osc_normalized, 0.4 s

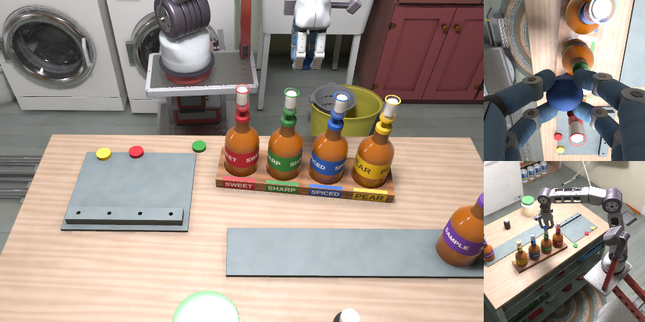R 708 271 331, 0 -1 -100, 100 -7 0, 15, tips 19 -15 146, 18 16 146, -18 16 146, -18 -15 146. Base. Camera 1485 74 862, -68 6 -73, 8 100 1

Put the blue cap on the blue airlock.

[0.280, 0.421, -0.075, 0.000, 0.000, 0.000, 0.99, 0.000, 0.000, 0.000, 0.000, 0.000, 0.000, 0.000, 0.000, 0.000, 0.000, 0.000, 0.000, 0.000, 0.000, 0.000]
